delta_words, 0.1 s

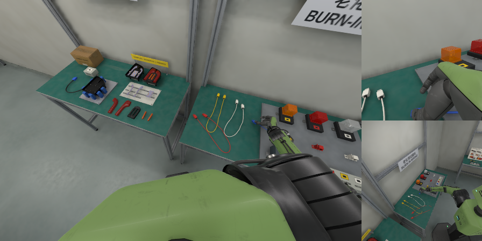R 537 715 410, -29 74 61, 84 -11 53, 22, tips 15 21 124, 15 72 126, 6 43 74, -10 41 66. Base. Camera 755, 0 87 49, 100 0 0

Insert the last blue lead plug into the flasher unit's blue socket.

R left 1 down 13 tipaway 0 close 1t500500500i500500499m500500500r500500500 B500500500
